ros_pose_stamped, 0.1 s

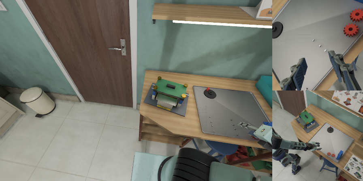R 314 -422 123, 59 -14 -80, -53 -81 -25, 53. Base. Camera -4 146 737, 63 9 -77, 14 -99 0
pose: {position: {x: 0.3139, y: -0.4221, z: 0.1227}, orientation: {x: -0.897, y: 0.306, z: -0.318, w: 0.029}}
gripper: {position: 0.0526}
base: {forward: 0.0000, left: 0.0000, turn_left: 0.000}

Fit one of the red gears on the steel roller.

pose: {position: {x: 0.2940, y: -0.4758, z: 0.1036}, orientation: {x: -0.910, y: 0.222, z: -0.350, w: -0.003}}
